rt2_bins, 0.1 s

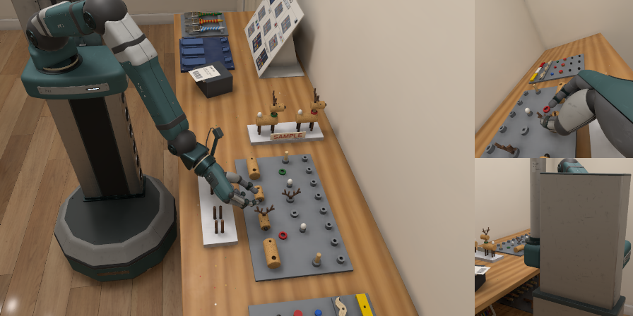R 554 548 920, 5 88 -48, 99 -9 -6, 10, tips 15 29 124, 16 65 125, 6 44 70. Base. Camera 1190 408 1707, -70 10 -71, 12 99 2

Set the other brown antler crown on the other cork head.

0 120 141 125 128 126 134 227 128 128 128 128 128 128 128 128 129 128 128 128
